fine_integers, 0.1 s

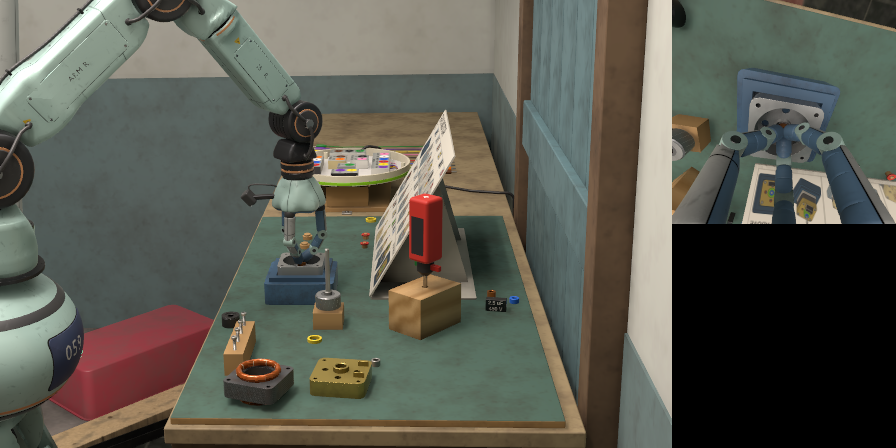R 426 298 85, 0 0 -100, 34 94 0, 0, tips 0 -9 146, 7 3 146, -5 3 145. Base. Camera 616 -1483 693, -7 95 -29, 100 6 -2
42615,29755,8463,5372,30917,65,0,0,-899,14565,736,325,14592,-548,294,14473,0,0,0

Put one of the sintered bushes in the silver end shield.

42629,29654,9563,5356,30922,28,2355,0,-1955,14642,1684,994,14684,-1753,973,14627,1,4,0
